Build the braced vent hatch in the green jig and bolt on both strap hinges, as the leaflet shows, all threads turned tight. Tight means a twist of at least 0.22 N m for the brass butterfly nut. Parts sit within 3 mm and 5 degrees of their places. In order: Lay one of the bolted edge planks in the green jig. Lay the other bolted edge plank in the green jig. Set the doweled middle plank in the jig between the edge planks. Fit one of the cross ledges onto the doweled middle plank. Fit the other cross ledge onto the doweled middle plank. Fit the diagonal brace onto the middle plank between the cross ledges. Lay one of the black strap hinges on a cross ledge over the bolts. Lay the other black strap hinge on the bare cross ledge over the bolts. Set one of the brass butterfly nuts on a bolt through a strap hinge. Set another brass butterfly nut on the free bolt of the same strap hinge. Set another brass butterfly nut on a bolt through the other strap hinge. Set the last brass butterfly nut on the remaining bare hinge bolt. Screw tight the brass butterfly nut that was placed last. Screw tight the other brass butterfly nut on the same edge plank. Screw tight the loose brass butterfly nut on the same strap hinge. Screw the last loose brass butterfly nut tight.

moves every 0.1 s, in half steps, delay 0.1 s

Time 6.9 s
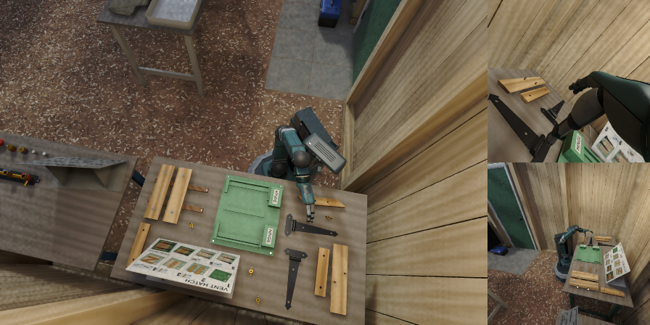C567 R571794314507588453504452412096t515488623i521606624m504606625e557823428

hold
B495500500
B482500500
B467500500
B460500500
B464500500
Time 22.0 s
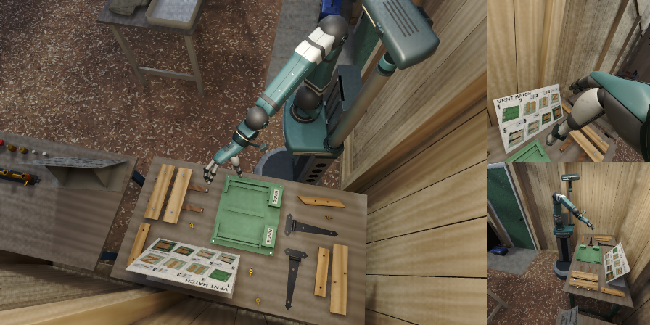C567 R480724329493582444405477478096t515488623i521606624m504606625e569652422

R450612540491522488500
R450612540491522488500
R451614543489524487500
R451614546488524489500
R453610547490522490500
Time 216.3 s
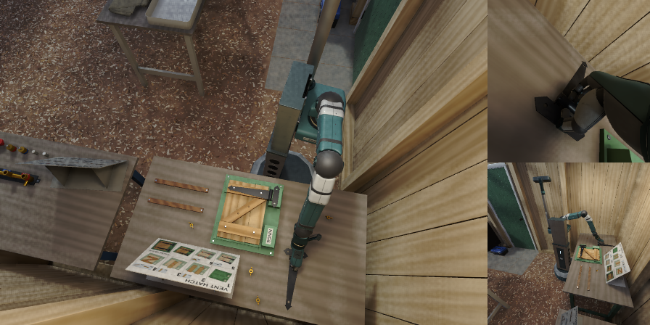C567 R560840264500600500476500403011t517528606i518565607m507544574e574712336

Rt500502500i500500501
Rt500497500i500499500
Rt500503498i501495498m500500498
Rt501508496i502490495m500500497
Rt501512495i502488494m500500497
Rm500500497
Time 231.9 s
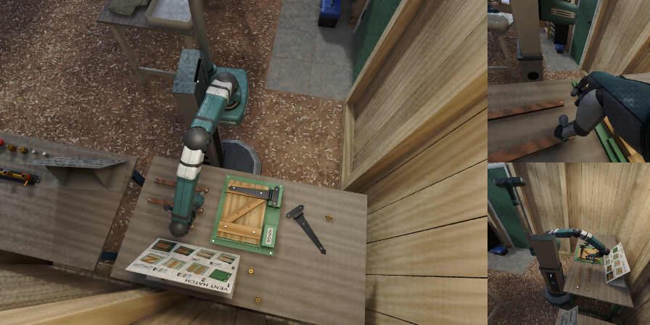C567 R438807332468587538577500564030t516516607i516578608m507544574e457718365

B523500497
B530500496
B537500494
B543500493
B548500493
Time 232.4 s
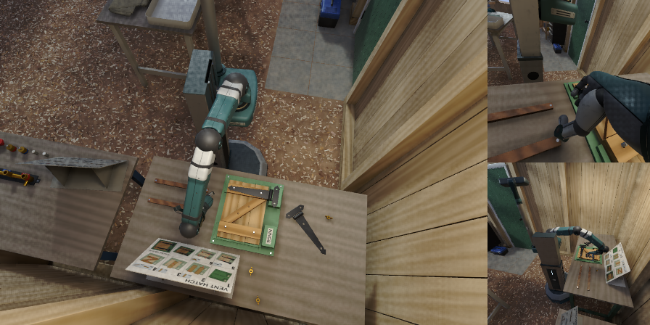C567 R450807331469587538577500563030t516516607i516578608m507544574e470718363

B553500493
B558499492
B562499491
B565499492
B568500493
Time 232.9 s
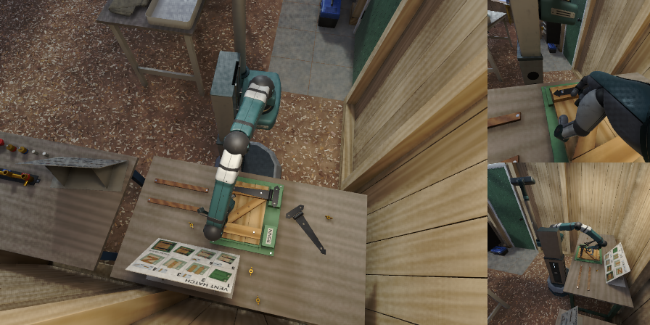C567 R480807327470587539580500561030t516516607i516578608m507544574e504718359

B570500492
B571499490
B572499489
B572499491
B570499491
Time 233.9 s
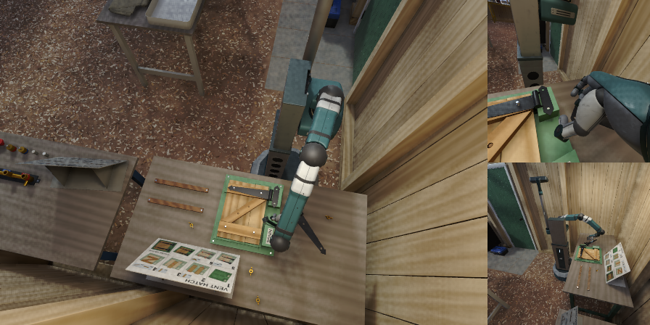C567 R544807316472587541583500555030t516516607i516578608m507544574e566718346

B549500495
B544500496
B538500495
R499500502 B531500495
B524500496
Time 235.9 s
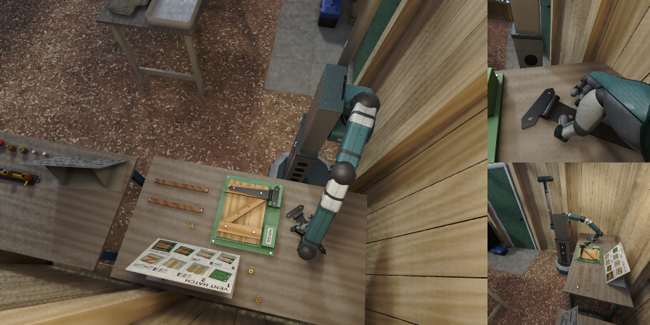C567 R573833309474587542585500553030t516516607i516578608m507544574e596741337

hold
hold
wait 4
R502500501
hold
hold
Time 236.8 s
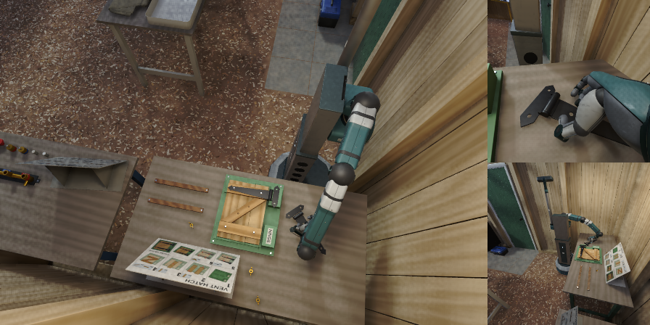C567 R573835309474587542585500553030t516516607i516578608m507544574e596742337

hold
R500502500
R498506499
R498508499
R497510500
R498510499
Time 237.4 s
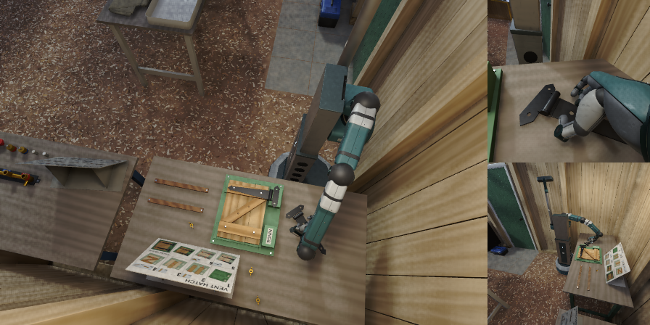C567 R573837309474587542585500553030t516516607i516578608m507544574e596745337

R500510500
R502510501
R500510500
R500510500
hold
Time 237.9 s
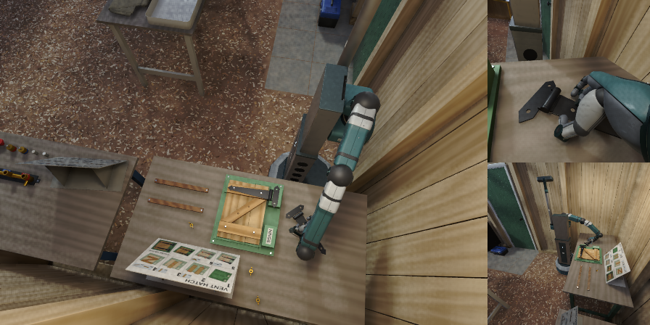C567 R573839309474587542585500553030t516516607i516578608m507544574e596748338

hold
R500502500
R500504500
R500504500
R500504500
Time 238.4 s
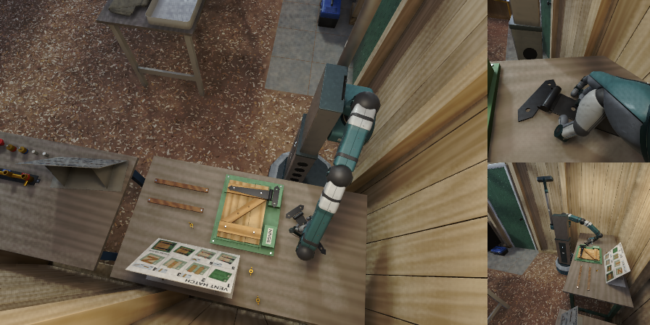C567 R573840309474587542585500553030t516516607i516578608m507544574e596749338

R500504500
R500506500
R500500500
hold
hold
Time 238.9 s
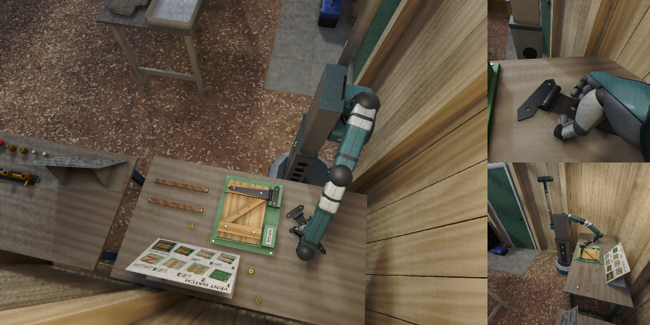C567 R573840309474587542585500553030t516516607i516579608m507544574e596750338

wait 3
Rt501505499i501495500
hold
Ri500495500
Rt500504500i500495500
Rt500498500i500498500
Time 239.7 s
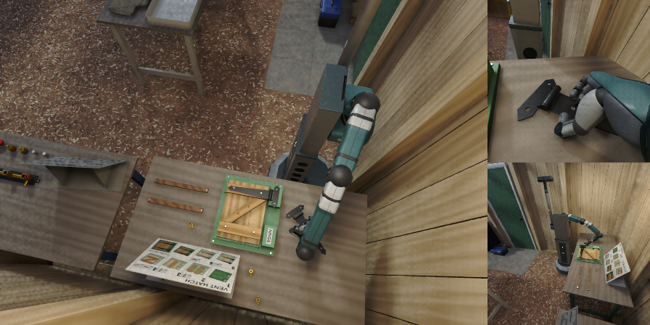C567 R573840309474587542585500553024t516519607i516574608m507544574e596750338

R499502502t500505499i501493498m500500499
R498504503t501514496i503486494m500500497
R498506503t502523493i504479490
Rm500500497
R500506503t501523492m500500497
Rm500500497
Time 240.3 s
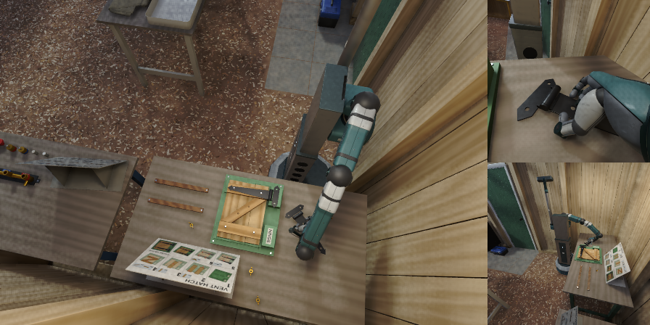C567 R573840309474587542585500553024t517519607i517573608m507544570e596749338

R500506503501500498500m500500497
hold
Rm500500497
hold
Ri504478489m500500497
hold
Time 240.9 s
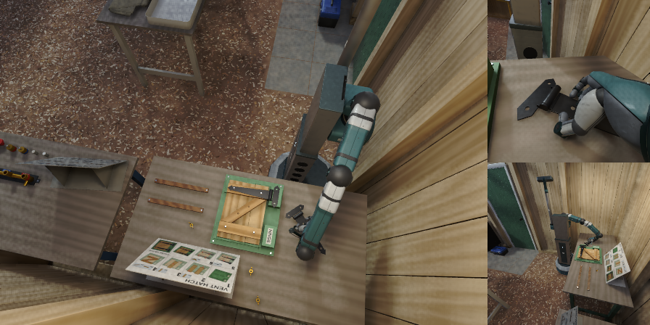C567 R573840309474587542585500553024t518520607i517573608m507544565e596750338

hold
R499504504m500501499
hold
hold
R499496502500500500500
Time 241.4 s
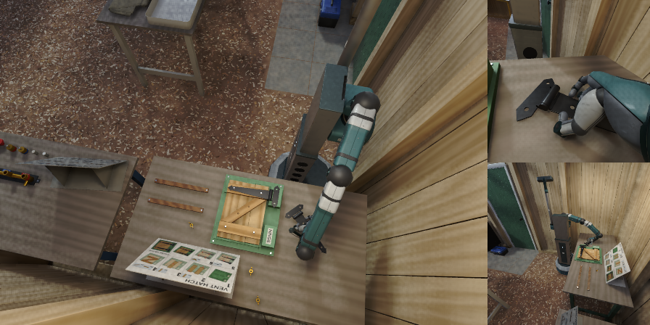C567 R573841309474587542585500553024t518520607i520574608m507545563e596749338

R499492502
R499486502501500498500
R499480502
R500468500
R501456498500502503500
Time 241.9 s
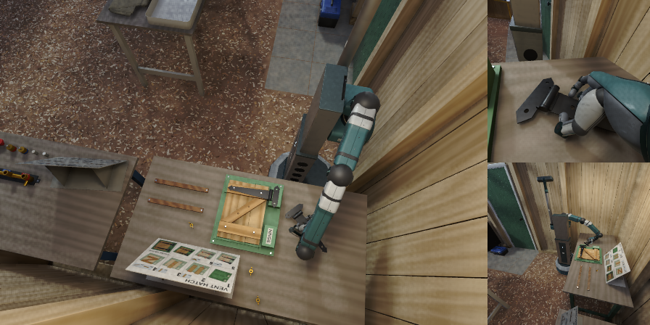C567 R573837309474587542585500553024t517520608i520573608m507545563e595744337

R509448492497510515500
R519446484494518528500
R528450479490530540500
R535458473487540548500
R535462469484546548500t503523490i501478489
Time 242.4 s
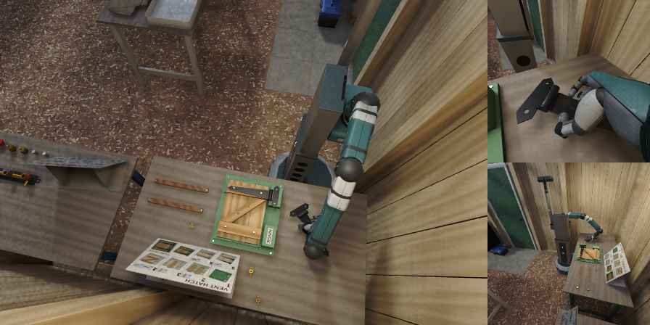C567 R576825306463583542589520540024t516520608i520573608m507545563e599726336

R535466469481550546500
R534470471476552542500
R535472473474556538500
R535476473473560533500
R535478473471562529500
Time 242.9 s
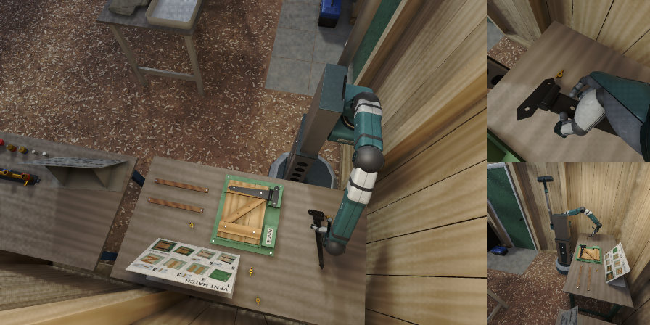C567 R588816297453573549577561483024t518520608i518574608m507545563e609703339

R535480473469562525500
R536480475467564518500
R538478476465566514500
R539478477464566508500
R540478480463566503500
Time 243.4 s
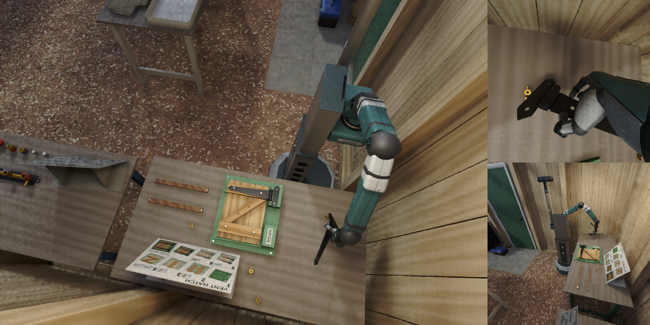C567 R599811290470582549538558428024t518520608i518574608m507545563e616688346

R541478481462564497500
R543480482462564492500
R543484485459562488500
R542488486460560483500
R544492488459558478500
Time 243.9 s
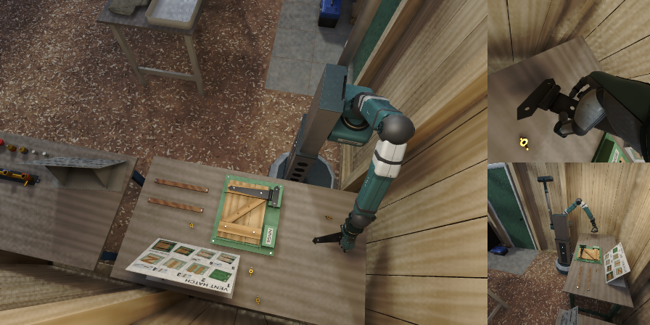C567 R612807285501597525487525404024t518520608i518574608m507545563e621678353

R543496489462552474500
R539500491463546473500
R535502493467538473500
R531502495473532475500
R525502496478524479500
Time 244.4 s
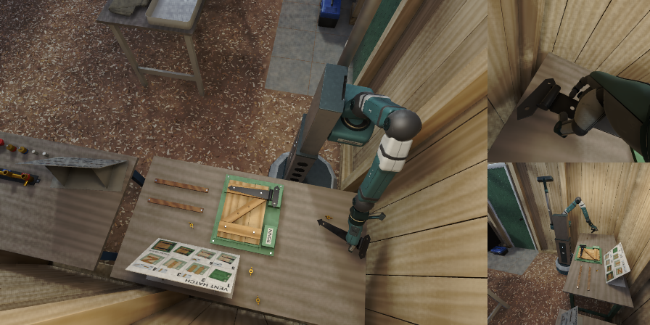C567 R622807281527596490452504412024t518520608i518573608m507545563e624678354

R520502497483518483500
R516500499486514485500
R513500499490510490500
R507500500495504494500
hold
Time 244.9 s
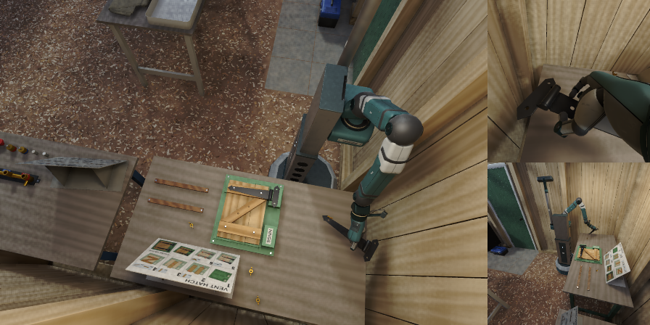C567 R628807280538587470438500421024t518520608i518573608m507545563e626680351

R500498500500500500500
hold
hold
hold
R497498500
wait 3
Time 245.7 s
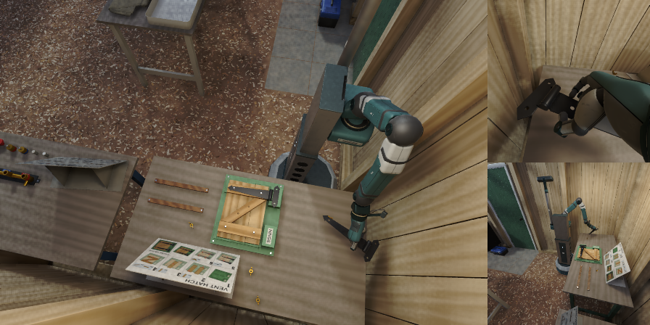C567 R628807280539587469438500422024t518520608i518573608m507545563e626680351

B499500500
R499498502 B495500500
B489500500
B483500499
B477500499
B472500498
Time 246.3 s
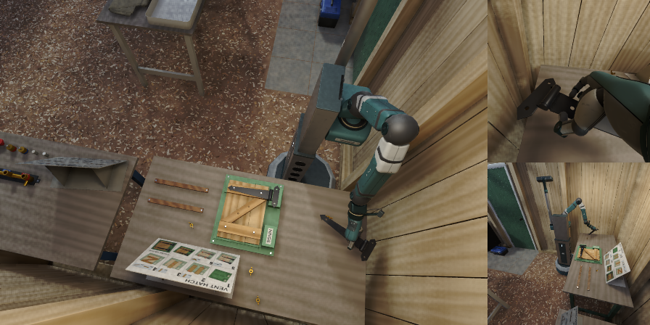C567 R623807281539587469438500422024t518520608i518573608m507545563e621680352

B467500498
B461500498
B456500498
B452500497
B448500497
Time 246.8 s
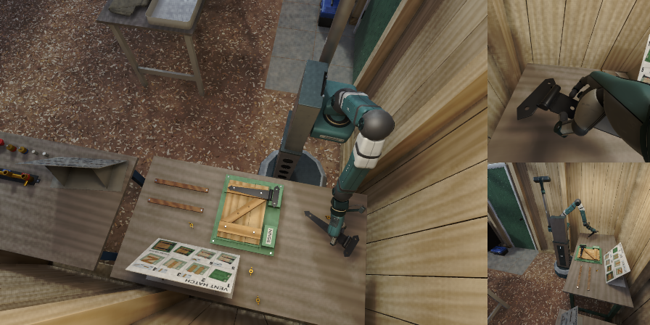C567 R601807287538587469437500422024t518520608i518573608m507545563e597680358

B444500496
B440500496
B437500496
B434500496
B432500496
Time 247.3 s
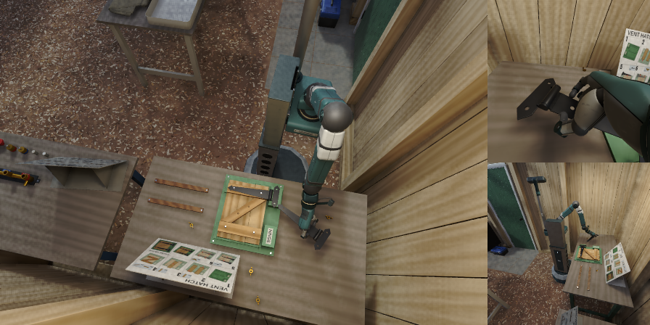C567 R568807295538587469436500423024t518520608i518573608m507545563e564680367

B430500496
B428500496
B427501496
B427501496
B427500497
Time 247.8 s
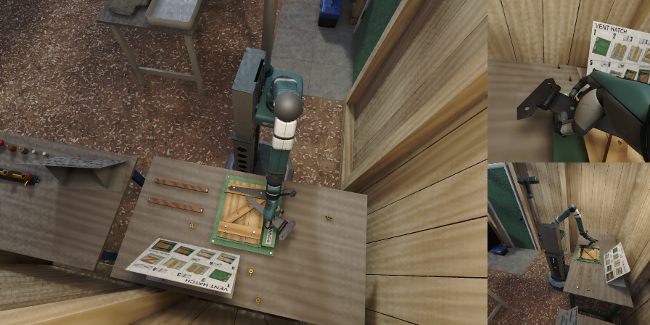C567 R532807305538587468435500424024t518520608i518573608m507545563e533680376

B427500498
B428500496
Rt502523489i503478490 B429501495
B431501496
B433500498
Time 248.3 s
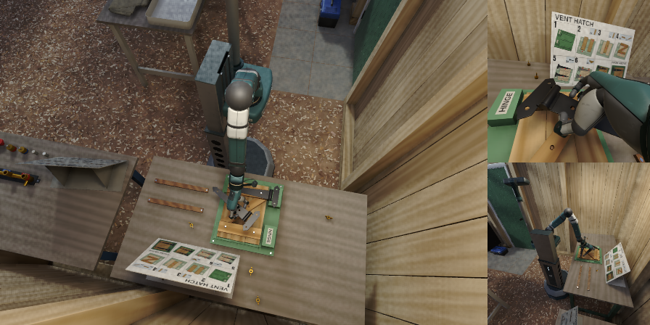C567 R488807318537587467433500425024t518521608i518574609m507545563e486680390

B435500498
B439500496
B442500496
Rt501521491i502476488 B446500497
B450500497
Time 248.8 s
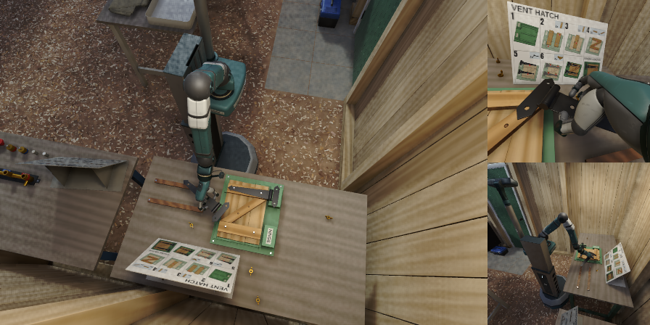C567 R454807328537587467433500426023t518522607i519575610m507545563e454680400

B454500497
B459500498
B465500498
B470500498
B475500498
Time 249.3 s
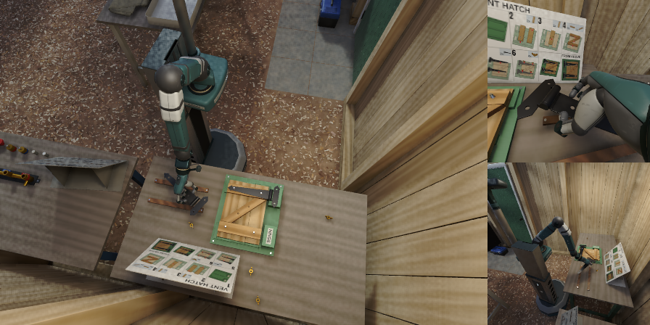C567 R431807335536587467432500426023t518521607i517574610m507545563e433680407

B480500499
B486500499
B492500500
hold
hold
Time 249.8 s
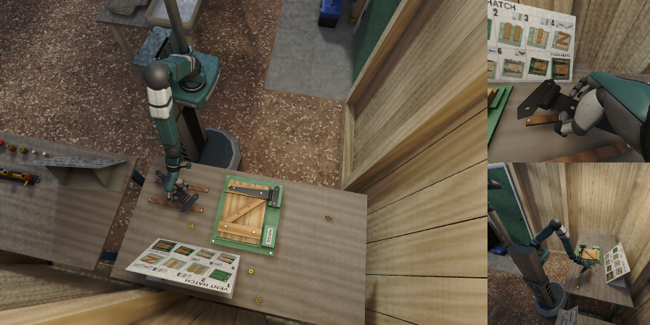C567 R423807338536587466432500427023t518521607i517574610m507545563e427680409

hold
hold
R511500488500498500500
R525500473500494500500
R540502460500490500500
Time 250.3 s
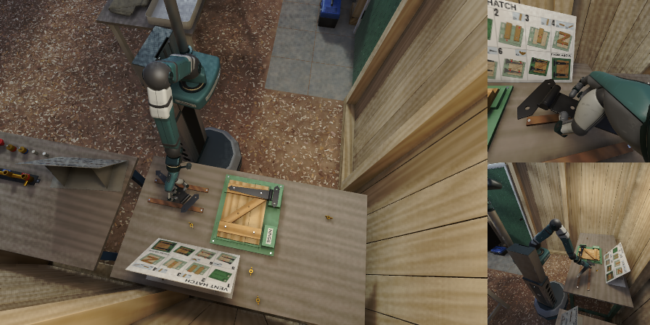C567 R424807337537587467432500426023t518521607i517574610m507545563e427681409

R554504448500488500500
R569506437500484500500
R584506430499482502500
R595506428499480502500
R601506430499480502500
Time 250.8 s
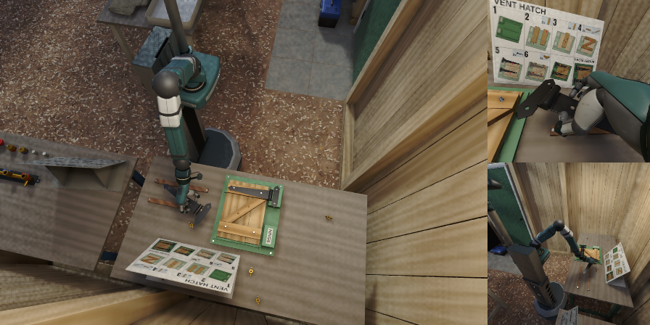C567 R443809320541587473444500417023t518521607i517574610m507545563e437688402

R605504436498482499500
R606504441498482499500
R608504445500482500500
R612506449500482500500
R615506455497482500500
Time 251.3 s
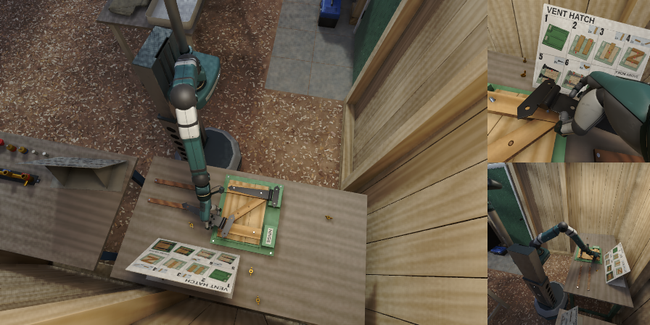C567 R469811306544587480458500409023t518521607i517574610m507545563e448697397

R614506460497482500500
R609504466498484499500
R600504472498486499500
R588506478498488499500
R576510484498490499500
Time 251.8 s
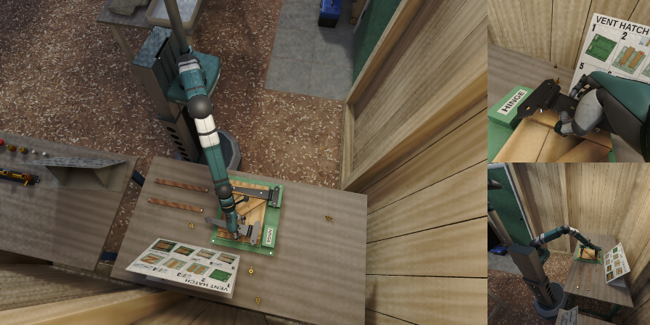C567 R499814296546587486473499404023t518521607i517574610m507545563e461710394

R558514488498492499500
R540518492500494500500
R521522498
R507522500
R502512501
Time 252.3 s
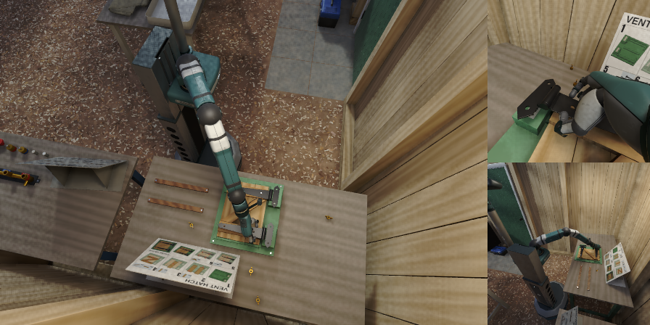C567 R514819294547587489480499402023t518521607i517574610m507545563e467722393

hold
hold
hold
hold
R498498499
R498500499
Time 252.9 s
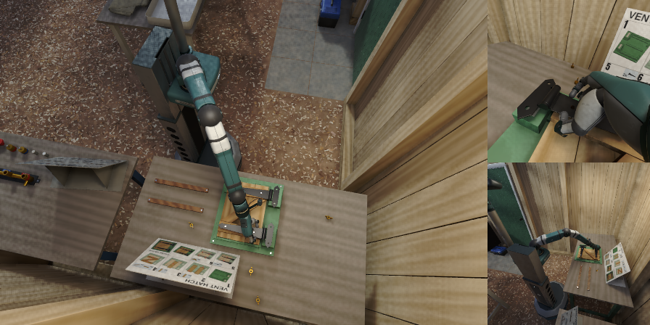C567 R514820294547587489480499402023t518521607i517574610m507545563e467722393

R500502500
R500504500
R499506502
R499508502
R499508502
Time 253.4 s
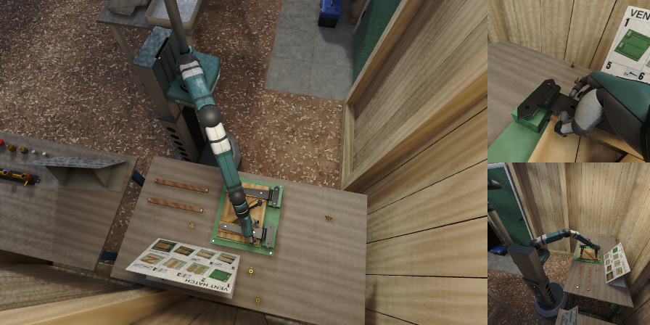C567 R514822293547587489480499402023t518521607i517574610m507545563e467724393

R500508500
R500508500
R500508500
R500506500
R500506500
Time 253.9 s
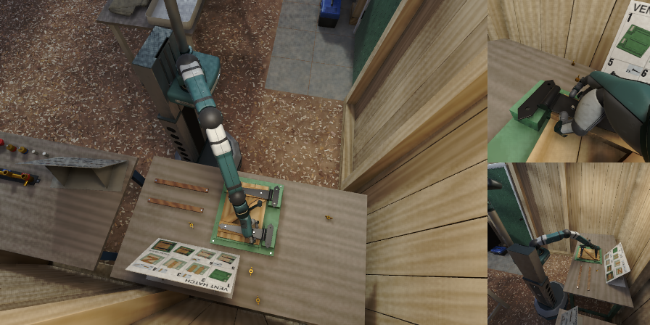C567 R514825293547587489480499402023t518521607i517574610m507545563e467726393

R499508502
R499510502
R499512502
R500498500500500500500
hold
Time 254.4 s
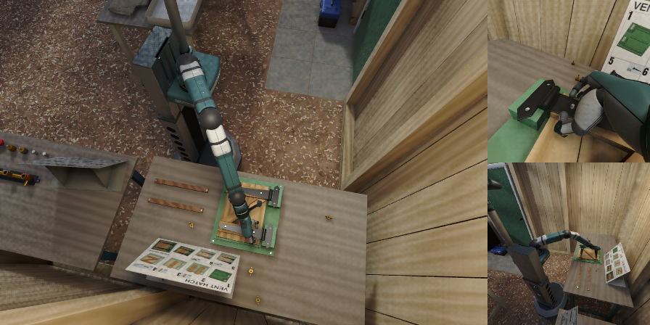C567 R514826293547587489480498402023t518521607i518574609m507545563e467727392

hold
hold
hold
hold
R502490501501502498500
R502478501
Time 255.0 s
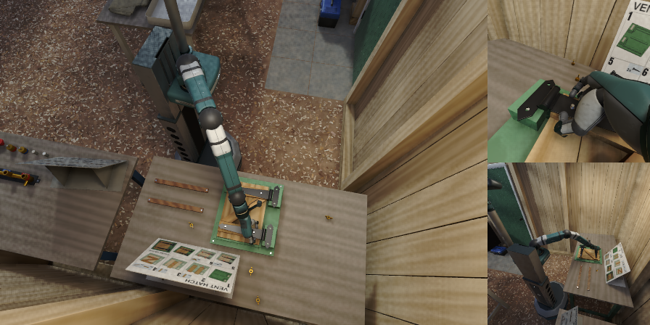C567 R514826293548587489479499402023t518521608i518574609m507545563e467726392

R502474501
R500474500
hold
R500494500
hold
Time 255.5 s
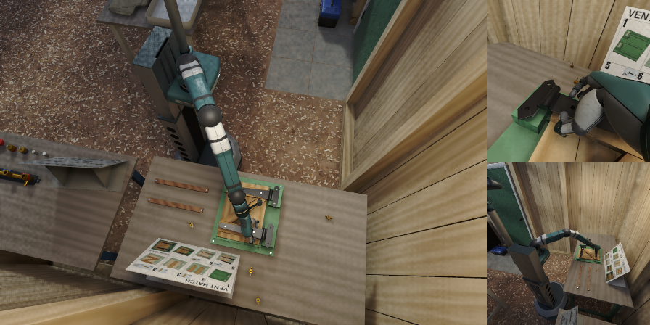C567 R514821293548587489479499402023t518521607i517574609m507545563e467723393

hold
hold
R500498500496500499500
R500498503490500497500
R500502503490500497500
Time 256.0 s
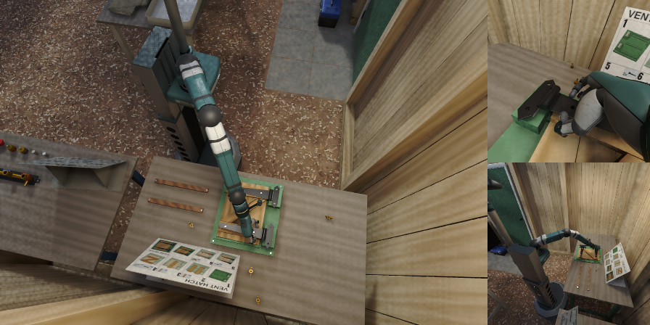C567 R514821293549586487479497402023t518521607i517574609m507545563e467722393

R500506503494500498500
R499510502
R500510500
R500510500
R499508502
